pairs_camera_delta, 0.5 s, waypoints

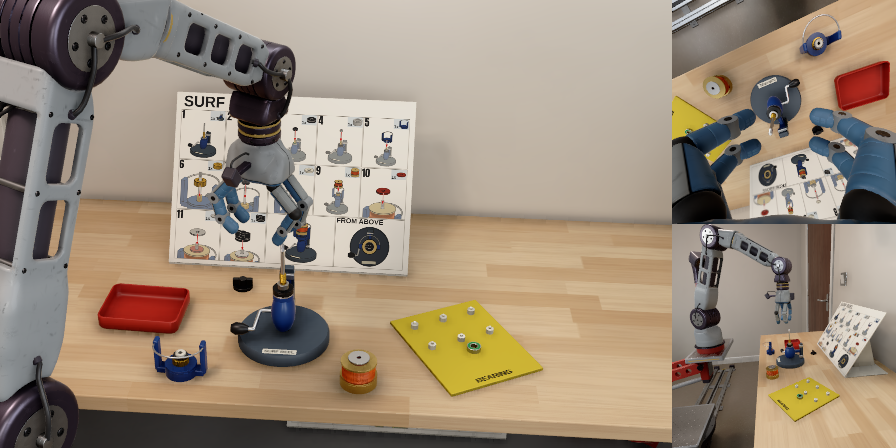R -110 9 1472, -3 87 50, -91 -22 34, 55, tips 19 -37 137, 18 35 136, -18 36 137, -18 -34 135. Camera 952, 1 -87 -50

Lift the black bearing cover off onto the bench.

position x=+30 y=+14 z=+27 rotation rx=+0.3 ry=+1.9 rz=+0.7 grip=-23 thumb thumb_x=+0 thumb_y=+11 thumb_z=-7 index index_x=+0 index_y=-13 index_z=-6 middle middle_x=+0 middle_y=-13 middle_z=-7 ring ring_x=+0 ring_y=+11 ring_z=-5
